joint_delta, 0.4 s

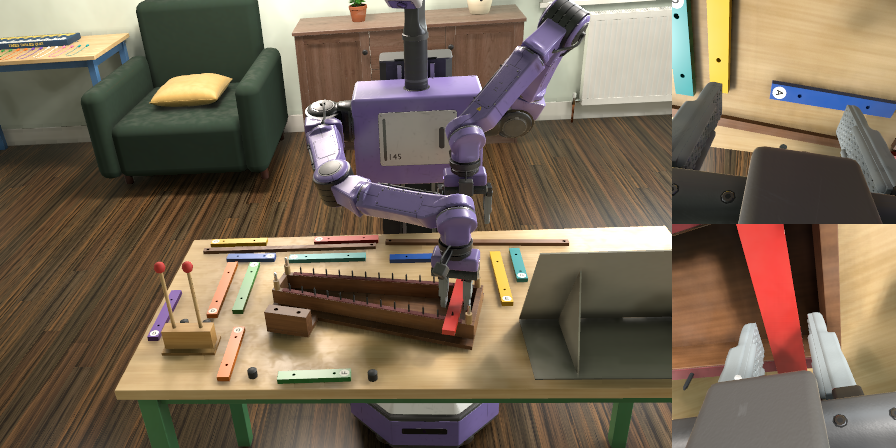R joints 79 -5 103 54 -68 -116 -73, 561 70 71, 0 1 -100, 22 98 1, 38. L joints 160 20 38 133 -24 -57 76, 334 104 152, 0 0 -100, 0 -100 0, 94. Torso joints 655. Base. Camera 1738 -13 913, -87 -12 -48, -9 99 -8

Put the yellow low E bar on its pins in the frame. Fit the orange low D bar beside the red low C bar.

R525598498668581443701505 L470528391528381579459446 B500500500
